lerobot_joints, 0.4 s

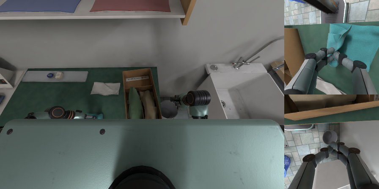R joints -24 4 139 6 -101 4, 325 -232 157, 25 5 -97, 97 0 25, 0, tips 0 -4 145, 12 5 146, -12 4 146. L joints -52 74 112 90 -41 -90, 223 351 70, -1 -46 -89, 2 89 -46, 0, tips 0 13 143, 12 -1 145, -12 1 145. Torso joints 851. Base. Head 0 66. Camera 111 1 770, 41 0 -91, 0 -100 0
{"right_j1.pos": -23.8, "right_j2.pos": 4.1, "right_j3.pos": 139.2, "right_j4.pos": 6.4, "right_j5.pos": -100.7, "right_j6.pos": 3.5, "right_grip.pos": 0, "right_thumb_x.pos": 0.0, "right_thumb_y.pos": -4.5, "right_thumb_z.pos": 145.0, "right_index_x.pos": 11.5, "right_index_y.pos": 4.5, "right_index_z.pos": 146.0, "right_middle_x.pos": -11.5, "right_middle_y.pos": 3.9, "right_middle_z.pos": 146.2, "left_j1.pos": -52.1, "left_j2.pos": 73.7, "left_j3.pos": 112.2, "left_j4.pos": 90.0, "left_j5.pos": -41.2, "left_j6.pos": -89.5, "left_grip.pos": 0, "left_thumb_x.pos": 0.0, "left_thumb_y.pos": 13.1, "left_thumb_z.pos": 143.2, "left_index_x.pos": 11.5, "left_index_y.pos": -0.7, "left_index_z.pos": 144.9, "left_middle_x.pos": -11.5, "left_middle_y.pos": 0.5, "left_middle_z.pos": 144.9, "t1.pos": 851.5, "forward.pos": 0.0, "left.pos": 0.0, "turn_left.pos": 0.0, "pan.pos": 0.0, "tilt.pos": 65.8}

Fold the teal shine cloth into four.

{"right_j1.pos": -23.7, "right_j2.pos": 4.2, "right_j3.pos": 139.2, "right_j4.pos": 6.4, "right_j5.pos": -100.7, "right_j6.pos": 3.6, "right_grip.pos": 0, "right_thumb_x.pos": 0.0, "right_thumb_y.pos": -2.9, "right_thumb_z.pos": 144.8, "right_index_x.pos": 11.5, "right_index_y.pos": 3.5, "right_index_z.pos": 145.5, "right_middle_x.pos": -11.5, "right_middle_y.pos": 2.4, "right_middle_z.pos": 145.4, "left_j1.pos": -48.2, "left_j2.pos": 69.2, "left_j3.pos": 102.2, "left_j4.pos": 101.3, "left_j5.pos": -47.5, "left_j6.pos": -105.4, "left_grip.pos": 0, "left_thumb_x.pos": 0.0, "left_thumb_y.pos": -6.9, "left_thumb_z.pos": 133.7, "left_index_x.pos": 11.5, "left_index_y.pos": 14.8, "left_index_z.pos": 135.9, "left_middle_x.pos": -11.5, "left_middle_y.pos": 16.4, "left_middle_z.pos": 135.6, "t1.pos": 851.5, "forward.pos": 0.0, "left.pos": -0.1, "turn_left.pos": 0.0, "pan.pos": 0.0, "tilt.pos": 65.8}
